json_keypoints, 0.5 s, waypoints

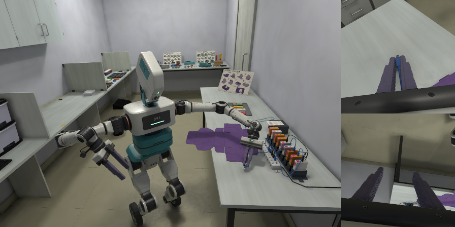R 427 -329 212, 33 47 -82, -82 57 0, 70. L 584 372 43, 32 -64 -70, -91 -42 -2, 11. Base. Camera 1238 -501 860, -80 44 -40, 51 86 -6
{"right": {"points": [387.9, -386.0, 310.3, 464.0, -354.7, 212.1, 390.1, -303.7, 212.1]}, "left": {"points": [546.5, 448.4, 127.6, 570.3, 365.6, 42.7, 598.6, 378.8, 43.4]}, "base": [0.0, 0.0, 0.000]}

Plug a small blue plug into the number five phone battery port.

{"left": {"points": [545.6, 453.9, 279.0, 585.7, 420.0, 170.6, 603.9, 422.9, 178.3]}, "base": [-0.3, 0.1, 0.000]}
